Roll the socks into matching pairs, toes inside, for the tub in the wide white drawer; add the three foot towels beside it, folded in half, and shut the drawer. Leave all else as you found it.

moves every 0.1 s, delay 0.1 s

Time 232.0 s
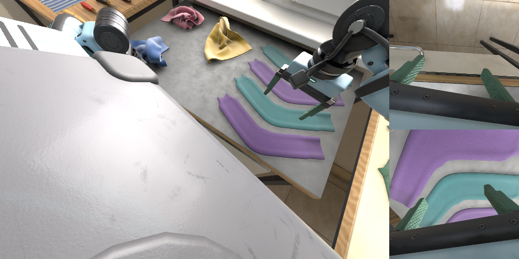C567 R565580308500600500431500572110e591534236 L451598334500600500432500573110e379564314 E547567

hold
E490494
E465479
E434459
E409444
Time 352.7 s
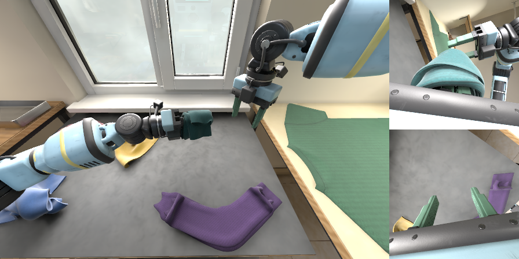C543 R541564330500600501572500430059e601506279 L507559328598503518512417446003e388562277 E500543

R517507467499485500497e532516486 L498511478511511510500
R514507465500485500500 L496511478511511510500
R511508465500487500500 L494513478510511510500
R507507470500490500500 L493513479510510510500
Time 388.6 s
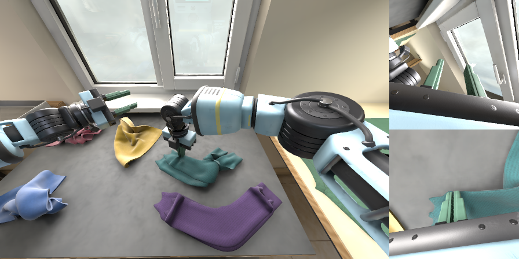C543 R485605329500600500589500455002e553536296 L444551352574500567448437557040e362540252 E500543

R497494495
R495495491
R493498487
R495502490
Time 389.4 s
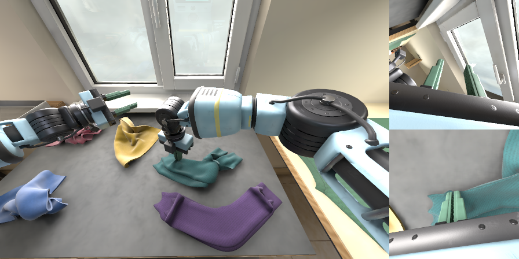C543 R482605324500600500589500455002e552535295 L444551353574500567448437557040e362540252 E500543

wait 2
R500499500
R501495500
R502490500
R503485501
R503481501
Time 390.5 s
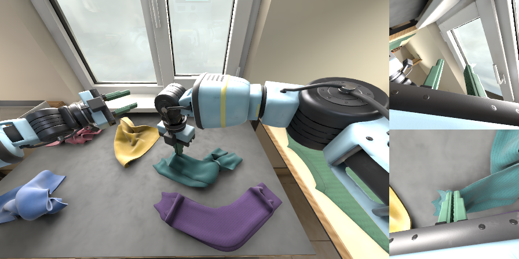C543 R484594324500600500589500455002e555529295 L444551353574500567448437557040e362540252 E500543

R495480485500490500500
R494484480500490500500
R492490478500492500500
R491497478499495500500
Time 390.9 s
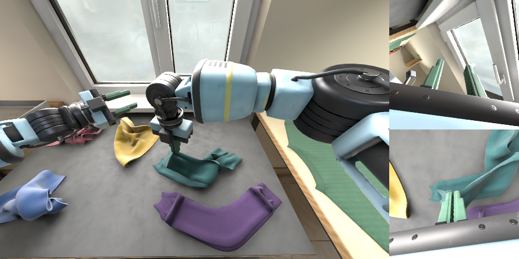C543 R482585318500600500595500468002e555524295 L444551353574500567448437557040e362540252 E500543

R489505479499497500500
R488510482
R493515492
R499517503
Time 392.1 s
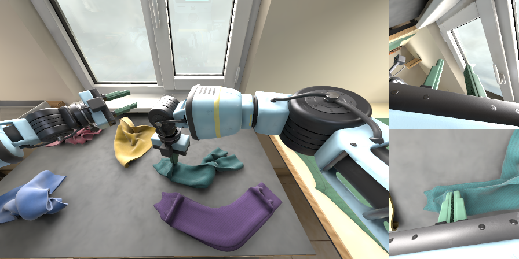C543 R480602319500600499596500473002e552534295 L444551353574500567448437557040e362540252 E500543

hold
R500501501
hold
R500500500
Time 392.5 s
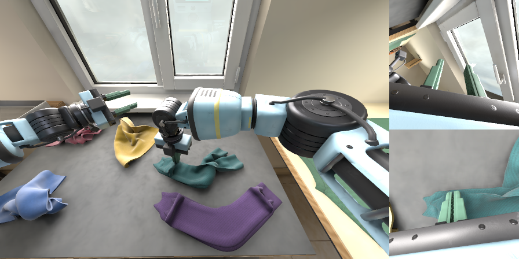C543 R481604322500600500596500473002e552535296 L444551353574500567448437557040e362540252 E500543

R500500500500500500507
hold
R500498500500500500513
R500494499
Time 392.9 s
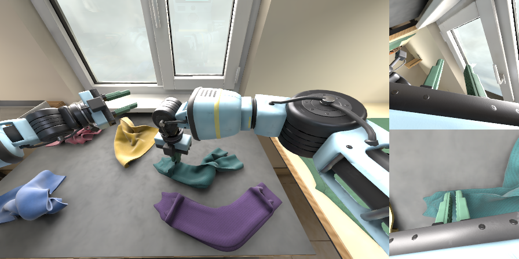C543 R481603321500600500596500473022e552535295 L444551353574500567448437557040e362540252 E500543

R501490498500500500514
R503485495
R505482492500501500508
R509488486500503500500e512487500
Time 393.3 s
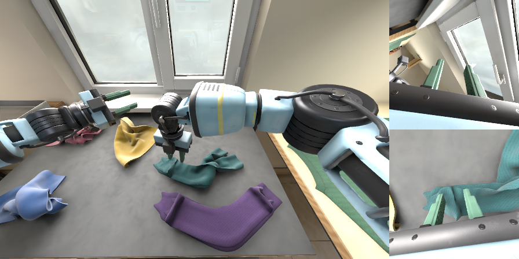C543 R482598320500600500596500473042e554533295 L444551352574500567448437557040e362540252 E500543

R513497480500505500508
R515502478500506500500
R515504479500506500503
R510507487500505500500
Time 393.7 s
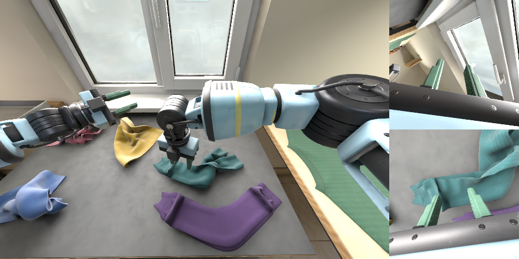C543 R487597311500600500594500465055e561528295 L444551353574500567448437557040e362540252 E500543

R504509495500503500500
R501511499
R500511499
R500507499
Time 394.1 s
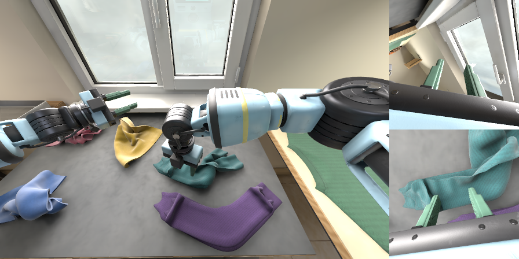C543 R489601309500600500592500462055e564529296 L444551353574500567448437557040e362540252 E500543

hold
hold
R500501501
R500502501
R500503500
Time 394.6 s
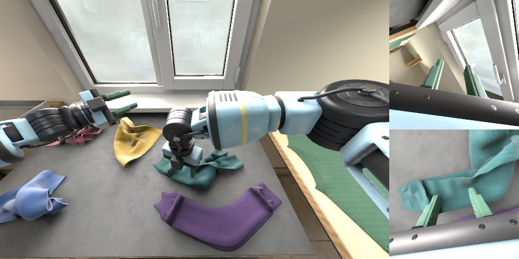C543 R489603309500600500592500462055e564531296 L444551353574500567448437557040e362540252 E500543

R500504500
R500504500
R500504500
R500504500
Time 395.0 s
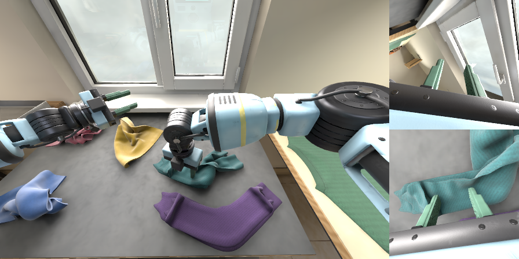C543 R489604309500600500592500462055e564532296 L444551353574500567448437557040e362540252 E500543

R500504500
R500504500
R500504500
R500505500
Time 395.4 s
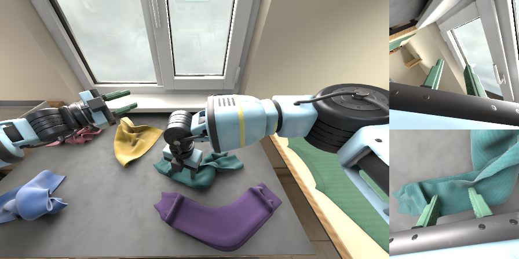C543 R489606309500600501592500462055e563532296 L444551353574500567448437557040e362540252 E500543

hold
R500504500
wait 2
R501504499500500500495
R502504499
R503504499500500500493
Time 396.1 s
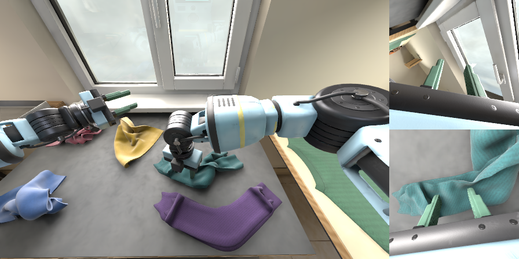C543 R489606309500600501592500462050e563532296 L444551353574500567448437557040e362540252 E500543

R504504499
R504504499500500500495
R504504498
R504504498500500500495
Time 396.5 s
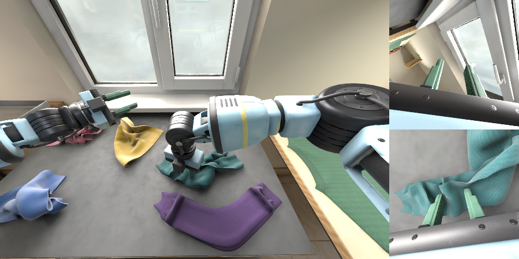C543 R490606309499600501592501462039e565532296 L444551353574500567448437557040e362540252 E500543

R504504498
R504504498499500499494
R505504498
R504505499500500500495
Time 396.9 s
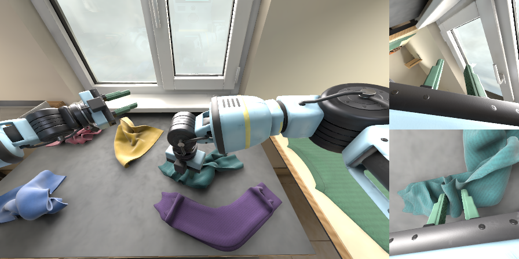C543 R492606308500600500592500462028e566532296 L444551353574500567448437557040e362540252 E500543

R504504499
R504504498500500499494
R505504498
R504505498499500500491
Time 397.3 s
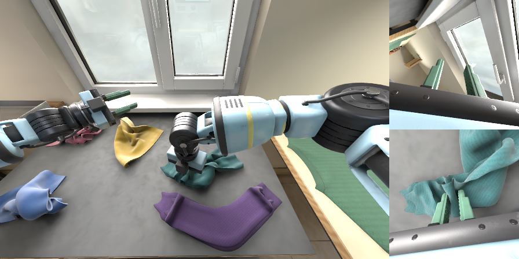C543 R493606308500600501592500462017e567532296 L444551353574500567448437557040e362540252 E500543

R505504498499500500491
hold
hold
hold
R502505499
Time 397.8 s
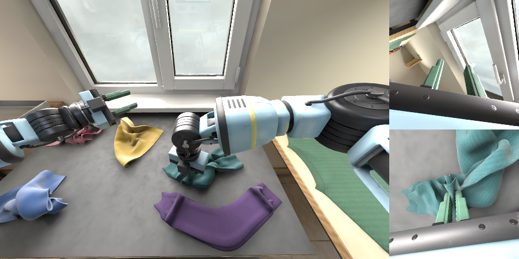C543 R494606307499600501592501462008e568532296 L444551353574500567448437557040e362540252 E500543

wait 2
R503499500
R503492500
R503482501500501500495
R504474502
R505470503500502500500
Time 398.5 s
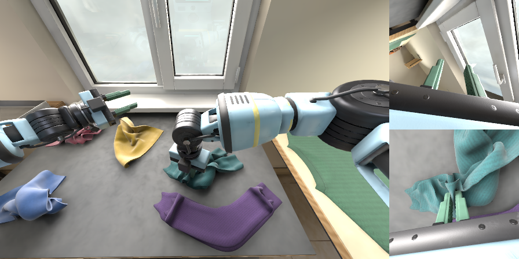C543 R495602307500600500592500461006e570530295 L444551352574500567448437557040e362540252 E500543

R507468503500505499500
R509467504500508500500
R510466504500510500500
R512467505500511500500
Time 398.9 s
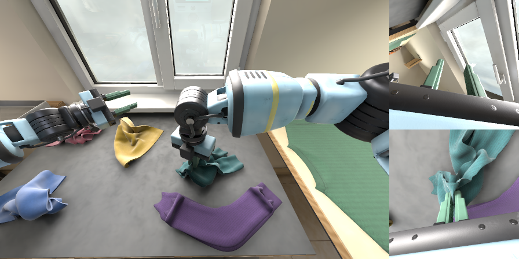C543 R498588309500600501589500455005e573523294 L444551353574500567448437557040e362540252 E500543

R512467505499512500500
R511467506499511500500
R511468507500511499500e506481493 L501500500
R510468507500511499500e504479492 L506500501500501500500
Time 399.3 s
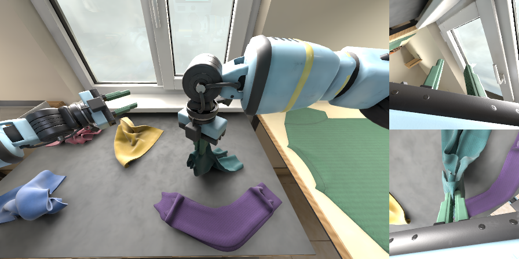C543 R503573311500600500580500440005e578515291 L444551353574500567448437557040e362540252 E500543

R507468508500511500500e502482493 L513501501499502500504
R505468510500511500500e498486495 L522502502499504500500
R503468511500511500500 L529502502499505499500e512507519
R501469511500510500500 L533503502499505499500
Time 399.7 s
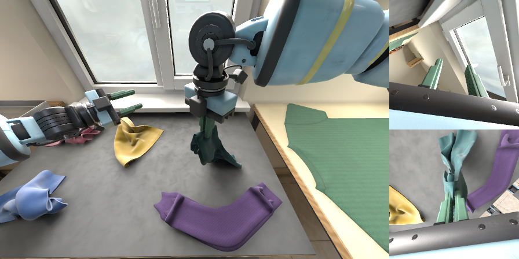C543 R506559315501600500569500428005e579507288 L450551353576501565450438560044e364540256 E500543

R501469512500510500500 L533503501499506499504
R501468514500510500500 L534502500499506499500
R501469515500510500500 L533502499499505499503
R500469516501510500500 L533502498499505499500
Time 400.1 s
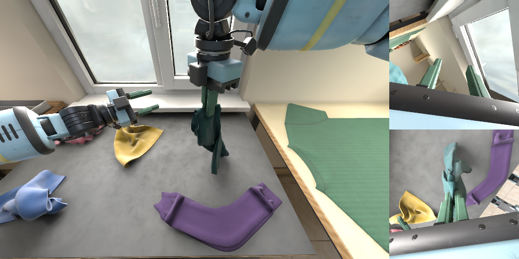C543 R507545320500600500558499418005e575502286 L464552354582500558454439565048e370542264 E500543

R499470516501510500500 L533502497499506499500
R499472515500509500500 L534502496499506499500
R499475515500508499500 L533502496498505499504
R498481512501506499500 L533501495498505499500
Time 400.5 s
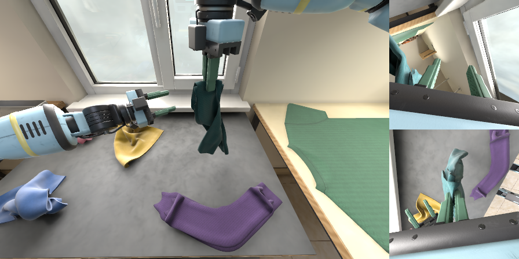C543 R507530328500600499544499410005e566496284 L481554352587500550460442570055e379544274 E500543

R498487508501504500500 L533500494499506498500
R499493505500503500500 L533501493499506498500
R500498502 L531501493498505499504
L524501494499503499500
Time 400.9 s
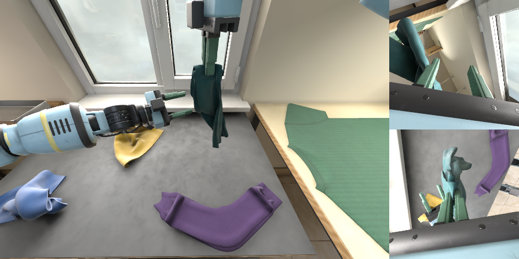C543 R506525331501600499539499408005e561495284 L496554350591499542465444575059e387546280 E500543

L516500495500502499500
hold
L501500500
hold
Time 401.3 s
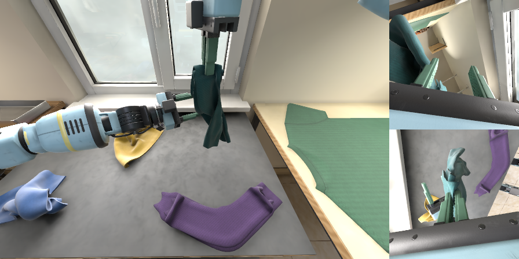C543 R506525331501600500539499408005e562495284 L501554348592498540466445576059e389547282 E500543

hold
hold
hold
hold
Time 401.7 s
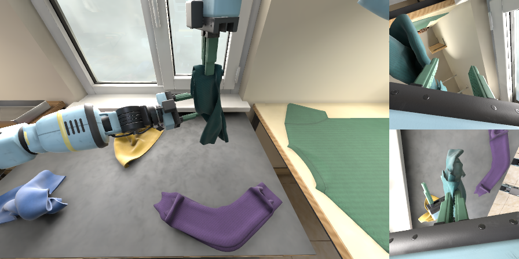C543 R506525331501600500539499408005e562495284 L501554348592498540466445576059e389547282 E500543

hold
hold
hold
hold
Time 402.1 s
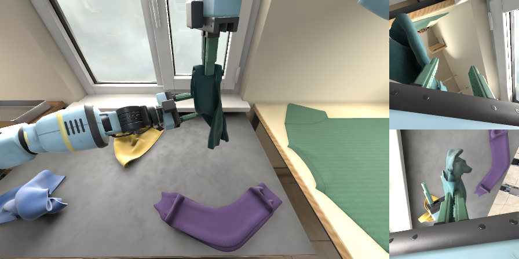C543 R506525331501600500539499408005e562495284 L501554348592498540466445576059e390547282 E500543

hold
hold
hold
hold
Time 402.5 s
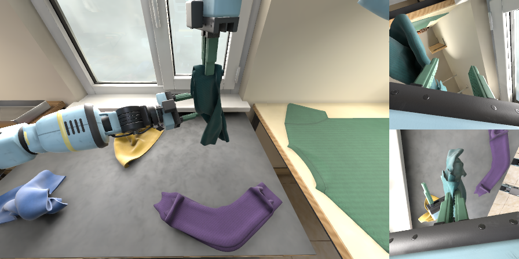C543 R506525331501600500539499408005e562495284 L501554348592498540466445576059e389547282 E500543

hold
hold
hold
hold
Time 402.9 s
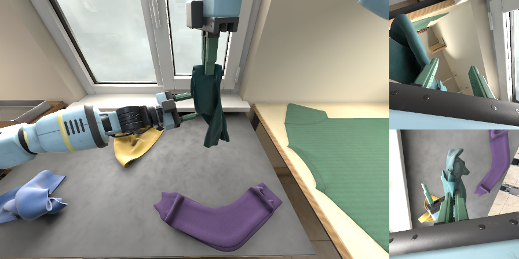C543 R506525331501600500539499408005e562495284 L501554348592498540466445576059e389547282 E500543

hold
hold
hold
hold
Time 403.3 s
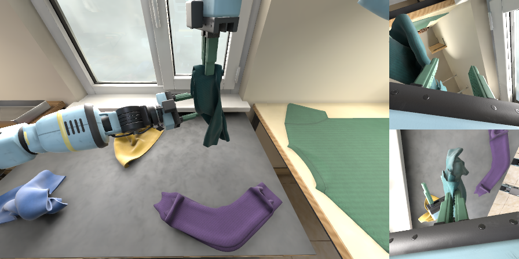C543 R506525331501600500539499408005e562495284 L501554348592498540466445576059e389547282 E500543

hold
hold
R499503499
R498507497
R497511497
